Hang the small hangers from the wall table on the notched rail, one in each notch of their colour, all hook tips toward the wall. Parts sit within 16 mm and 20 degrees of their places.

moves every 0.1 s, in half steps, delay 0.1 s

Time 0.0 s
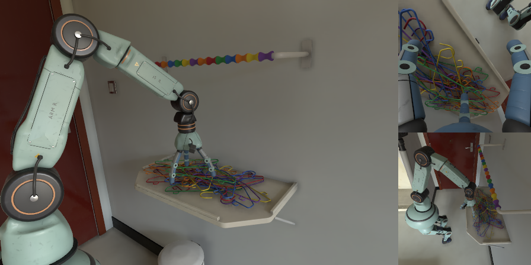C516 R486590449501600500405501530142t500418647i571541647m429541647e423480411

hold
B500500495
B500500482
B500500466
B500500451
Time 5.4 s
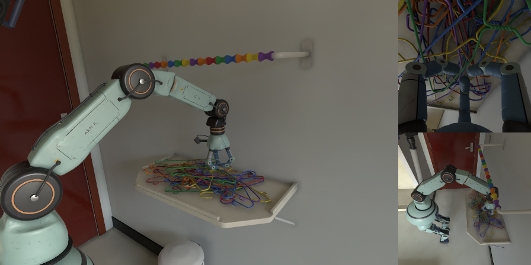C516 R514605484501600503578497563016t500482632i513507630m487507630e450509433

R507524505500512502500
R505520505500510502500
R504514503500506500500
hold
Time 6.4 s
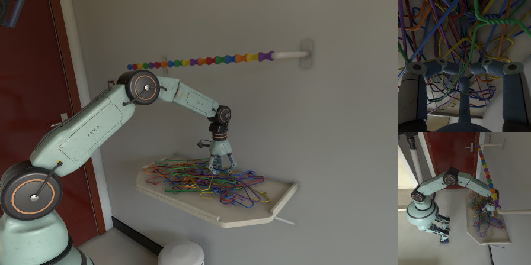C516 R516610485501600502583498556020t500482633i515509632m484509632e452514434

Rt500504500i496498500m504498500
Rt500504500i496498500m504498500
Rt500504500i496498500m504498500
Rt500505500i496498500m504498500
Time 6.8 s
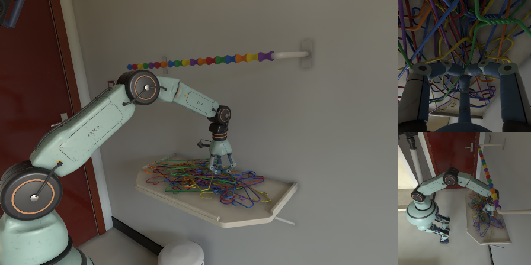C516 R516610485501600502583498556008t500489633i511506632m489506632e452514434

Rt500505500i496497500m504497500
Rt500499500i496497500m504497500
Rt500501499i497497499m503497499
Rt500505496i495496495m505496495
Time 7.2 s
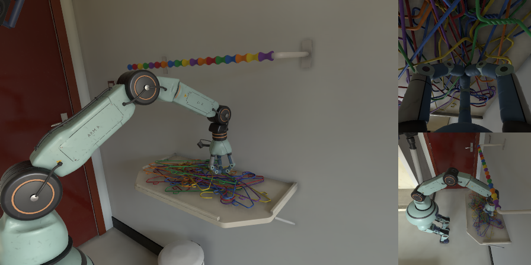C516 R516610485501600502583498556003t500491634i508505634m492505634e452514434

hold
R500498500498502500500t500506497
R498496498t500506497i495496495m505496495
R498492498t500506497i494495495m506495495
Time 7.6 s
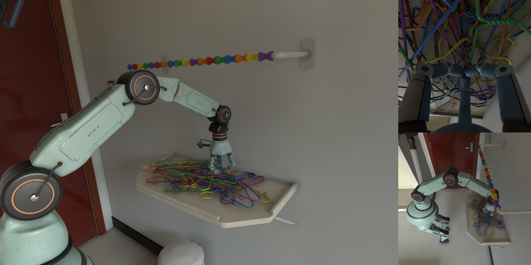C516 R516610485501600502583498555002t500491633i507505633m493505633e452514435

R498488498498500498500
R497482496499502496500
R495478495497504496500
R491470491497504494500t500505497i496496496m505496496
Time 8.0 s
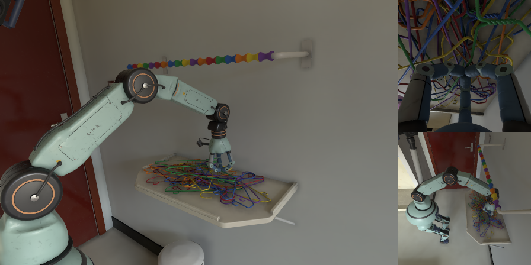C516 R515607484502600501584497555002t500492633i507506633m493506633e451512434

R485460488495506491500
R470446482497508492500
R451436471499510492500i495495495m505495495
R438436465501514492500
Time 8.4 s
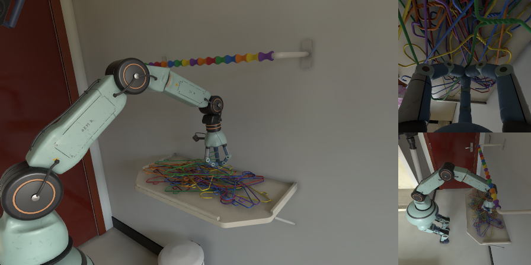C516 R511599482508600498586494551002t500492633i507506633m493506633e445503431

R426438464503516490500
R420442463505518491500
R416446465508522489500
R416452467510524489500
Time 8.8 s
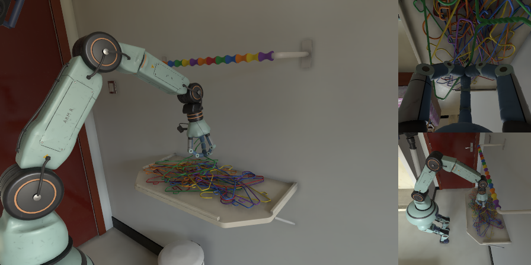C516 R496585474516599500591486540002t500492633i507506633m493506633e429487420

R413456468512524489500
R411458470511526491500
R409460470511526493500
R415466470510524497500
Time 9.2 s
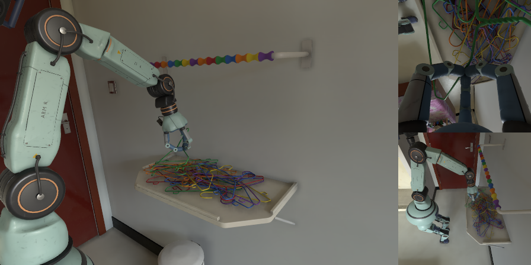C516 R477575467525597505594475521002t500492633i507506633m493506633e411476405

R427474474510522501500
R442482480508518503500
R457490486505514505500
R473494492501510504500
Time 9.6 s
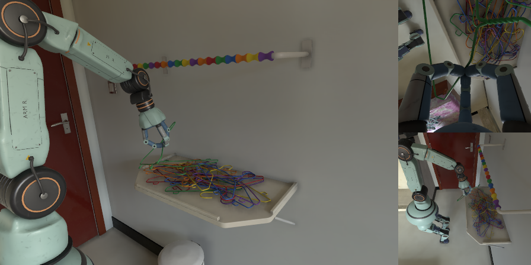C516 R461569461527596508596472503002t500492633i507506633m493506633e400472391

hold
R500500500500500502500
hold
R500500500
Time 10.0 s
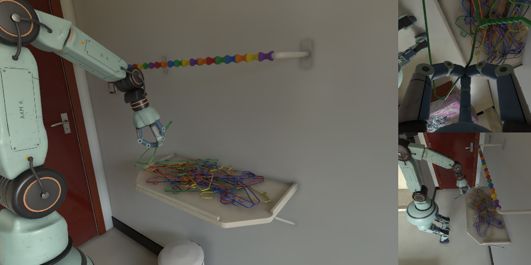C516 R457568460526596508597474499002t500492633i507506633m493506633e399472389

R494494499500502502500i495496496m504495496
R484486498501504504500
R473478494501508508500
R461470493500510514500
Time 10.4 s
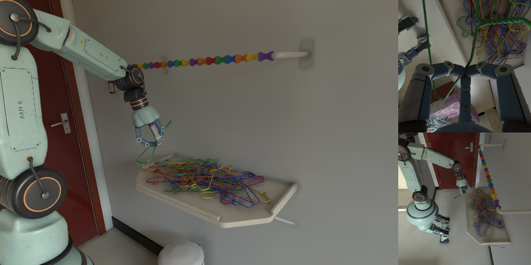C516 R456567460524597508597476497002t500492633i507506633m493506633e398472388

R445470489500516518500
R429476485499522524500
R418482481500526528500
R412488480504528531500
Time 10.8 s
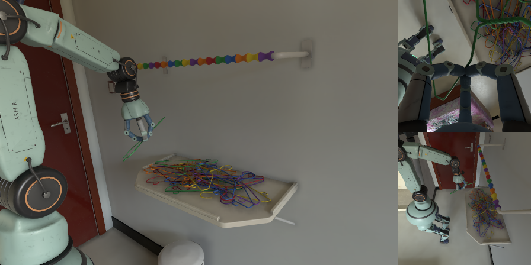C516 R444561457513599506598488485002t500492633i507506633m493506633e395471382

R410494480506530531500i496496496
R408494480508532531500m504496496
R410494482510530532500t500504498
R416494483512528530500m503496497
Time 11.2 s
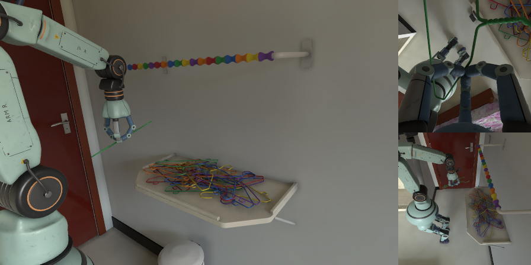C516 R424559453492599510593511464002t500492633i507506633m493506633e391472373

R425496484513526526500i497496497
R435496485511522524500
R445496489510520519500
R455496492508516517500
